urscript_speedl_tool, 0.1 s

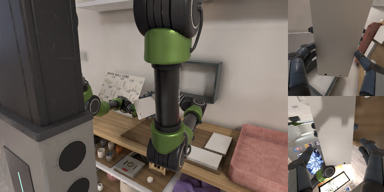R 57 332 894, -74 44 51, 30 89 -33, 118, tips 0 -68 145, 12 67 146, -12 67 146. L 46 358 951, 74 -44 -51, 30 89 -34, 93, tips 0 55 145, 12 -55 146, -12 -55 146. Base. Camera 1314, 0 30 95, 100 -1 0

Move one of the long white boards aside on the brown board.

speedl(in_tool([0.000, -0.001, 0.059, 0.00, 0.00, 0.00]), a=5) # right
rq_move(15) # right
set_thumb([0.000, 0.000, 0.000]) # right
set_index([0.000, 0.000, 0.000]) # right
set_middle([0.000, 0.000, 0.000]) # right
speedl(in_tool([0.000, 0.000, 0.000, 0.00, 0.00, 0.00]), a=5) # left
rq_move(96) # left
set_thumb([0.000, 0.000, 0.000]) # left
set_index([0.000, 0.000, 0.000]) # left
set_middle([0.000, 0.000, 0.000]) # left
set_base([0.000, 0.000, 0.00])
